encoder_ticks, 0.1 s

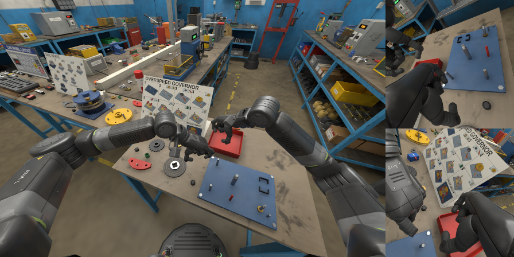R joints 49 40 -41 119 58 -84 34, 436 -112 160, -9 16 -98, 89 45 0, 27, tips 16 18 111, 16 75 108, 6 44 74, -10 40 65, -21 39 59. L joints 69 31 -78 111 81 -59 -2, 359 -26 104, -10 -3 -99, -18 98 -1, 29, tips 16 -17 107, 16 -77 108, 7 -44 74, -10 -40 66, -22 -39 60. Torso joints 382. Base. Head 0 45. Camera 74 -1 577, 70 0 -71, 0 -100 0
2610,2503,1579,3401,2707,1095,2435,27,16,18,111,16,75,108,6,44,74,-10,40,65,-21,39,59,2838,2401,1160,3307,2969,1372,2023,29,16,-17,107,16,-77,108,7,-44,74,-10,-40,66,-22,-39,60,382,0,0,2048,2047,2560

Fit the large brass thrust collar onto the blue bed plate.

2598,2398,1529,3309,2629,1147,2462,21,16,24,106,17,70,106,6,44,73,-10,40,64,-21,39,58,2844,2492,1179,3260,3052,1377,1940,29,16,-16,107,16,-77,107,7,-44,74,-10,-40,66,-22,-39,60,381,0,0,2048,2047,2560
